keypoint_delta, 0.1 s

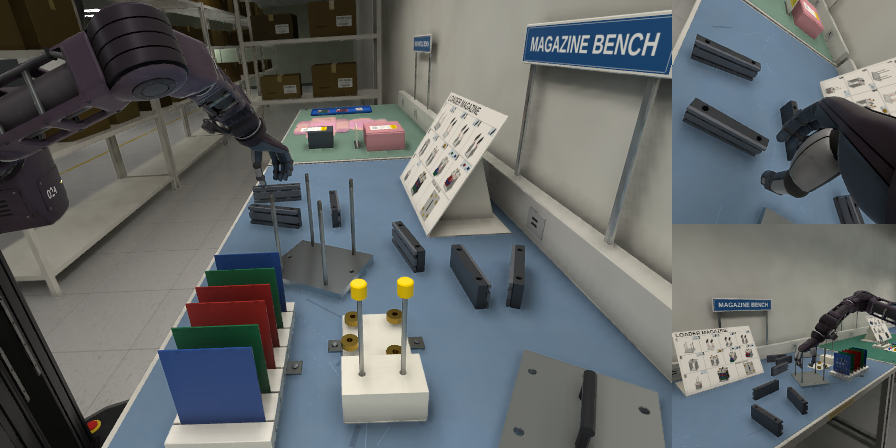R -164 267 819, 0 100 -1, 51 1 86, 34, tips 13 16 104, 18 63 105, 3 63 105, -10 64 102, -23 65 92. Base. Camera 415, -2 43 90, 100 6 0

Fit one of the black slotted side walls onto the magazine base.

R486535548507501494497501510t499499500i500500500m500500500r500500500l500500500
